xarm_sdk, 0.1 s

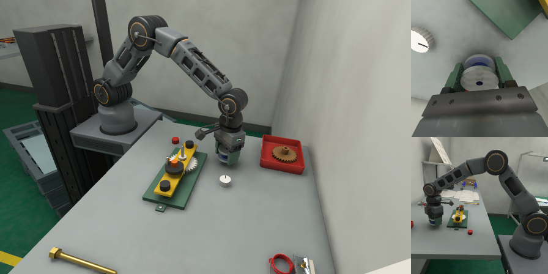R 557 -133 35, -1 0 -100, -72 69 0, 57. Base. Camera 621 -750 482, -19 83 -53, 97 25 5
arm.set_servo_cartesian([557.3, -132.6, 34.8, 179.9, -0.4, -133.7])
arm.set_gripper_position(519)
base.move(0.0, 0.0, 0.0)

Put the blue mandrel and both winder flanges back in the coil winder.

arm.set_servo_cartesian([534.7, -146.7, 63.7, 179.9, -0.4, -126.2])
arm.set_gripper_position(429)
